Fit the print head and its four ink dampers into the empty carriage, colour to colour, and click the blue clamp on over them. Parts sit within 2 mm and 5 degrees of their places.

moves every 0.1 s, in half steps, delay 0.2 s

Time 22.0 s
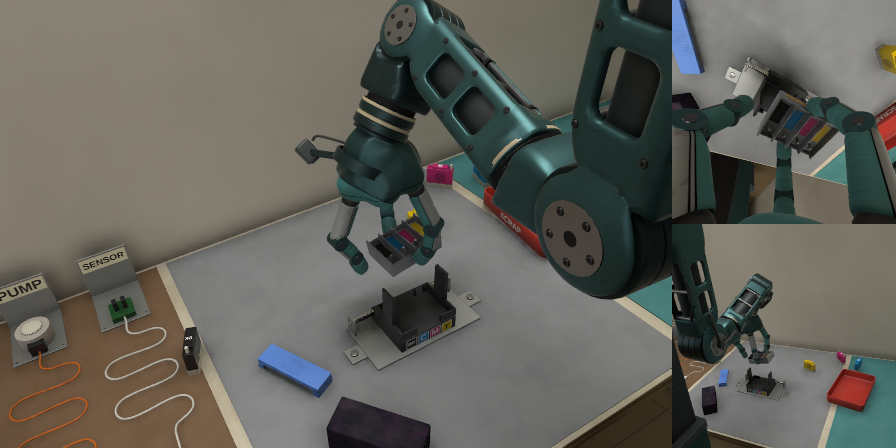C536 R513603382512599507586486550061t500455653i531518656m469518656e547557330

R504512493
hold
hold
hold
R500508500
R502518501499498497500
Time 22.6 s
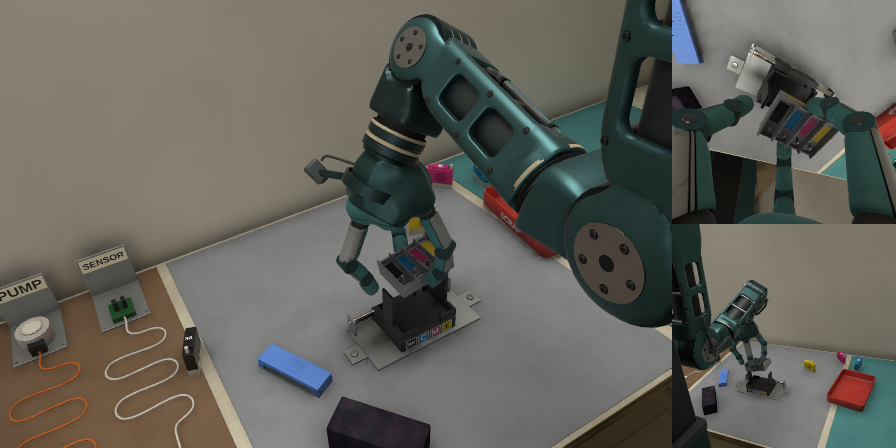C536 R515606378513599507586485548061t500455653i531518656m469518656e550557323

R502522501
R499518502500500500500
R496512499
R497508497499500504500
R502508501491500514500
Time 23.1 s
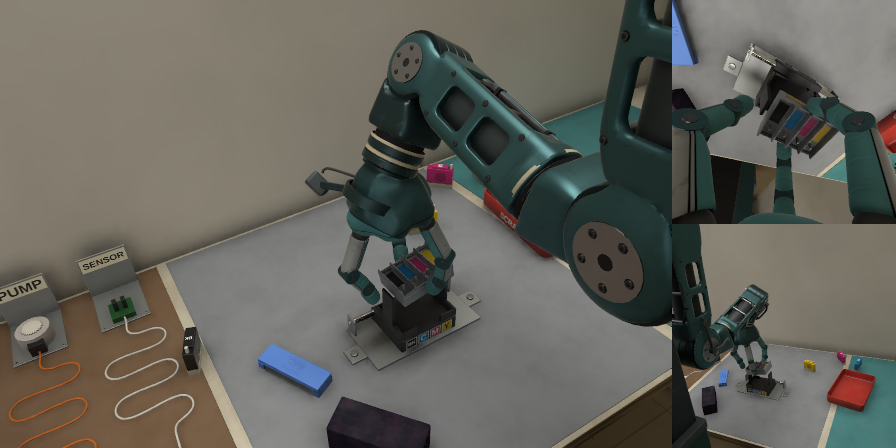C536 R515610378514599507586484549061t500455653i531518656m469518656e550557323

R505510504486500525500
R505516504489500522500
R503524503494500511500
R502530501
R500530500
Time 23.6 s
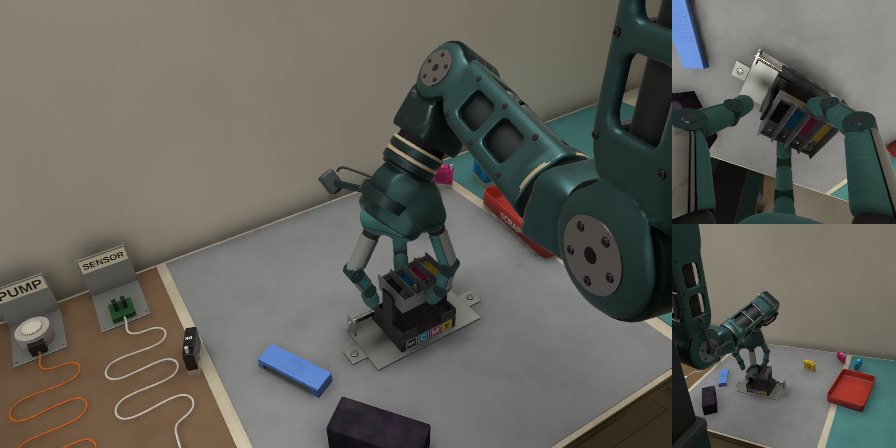C536 R515613378500600499587500549061t500455653i532518656m469518656e549557324

R500526500
R500520500
R500516500
R500516500
R500514500
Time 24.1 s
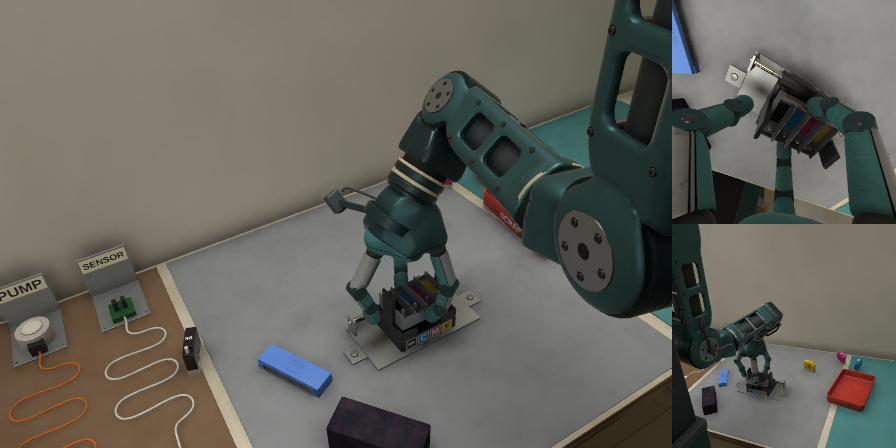C536 R515621378499600498587502549061t500455653i532518656m469518656e549557324

R500510500
hold
hold
R500502500
hold
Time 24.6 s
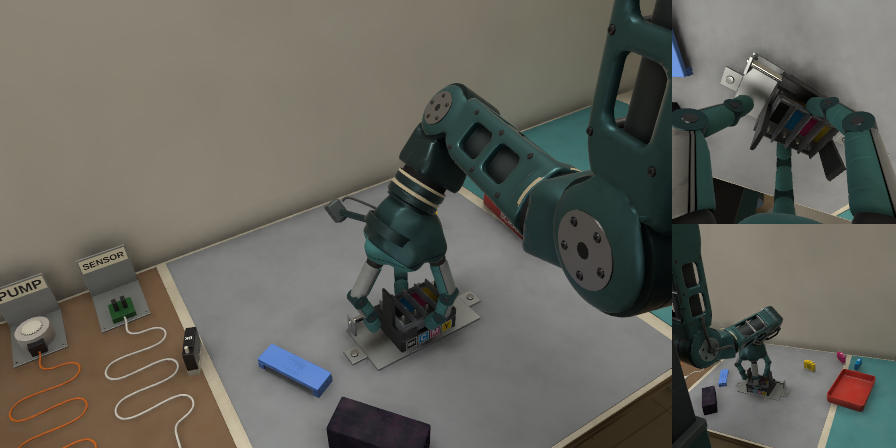C536 R515624378499600499587501549061t500455653i531518656m469518656e549557325

R500502500499500502500
hold
hold
Ri501501500m499501500
Ri508504500m492504500
Ri510506500m490506500
